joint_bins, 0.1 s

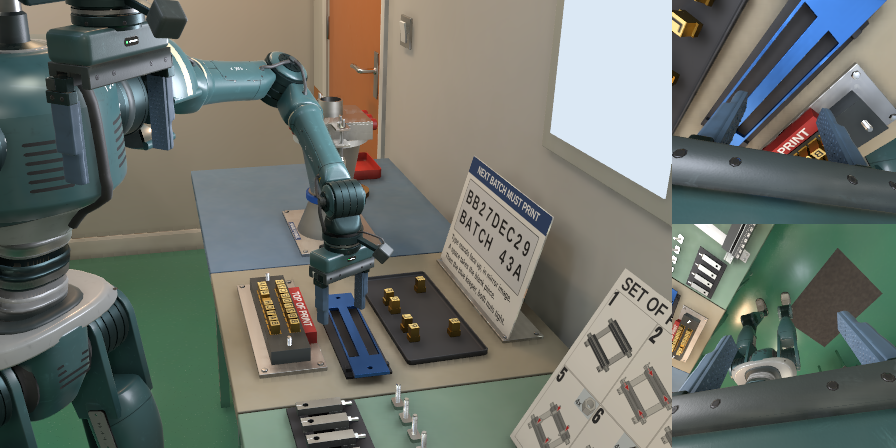R joints 151 41 -119 102 -45 97 -128, 369 -192 520, 0 0 -100, 0 -100 0, 110. L joints 54 81 -89 115 -112 62 18, 316 380 68, 0 0 -100, -37 -93 0, 76. Torso joints 491. Base. Camera 887 -752 749, -42 82 -38, 89 46 0

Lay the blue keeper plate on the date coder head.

128 128 128 128 128 128 128 255 129 121 129 121 130 131 97 177 128 128 128 128
